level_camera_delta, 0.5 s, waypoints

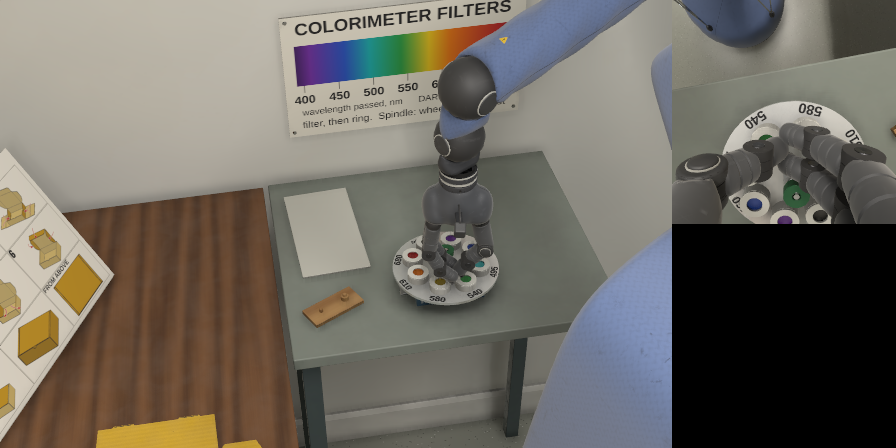R 140 1133 1237, 0 100 0, -99 0 10, 0, tips 0 -7 176, 15 5 178, -15 5 178. Camera 1226, -3 64 77, 100 5 0

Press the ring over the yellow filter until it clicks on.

R478516497500500500500t500499500i500501500m500501500
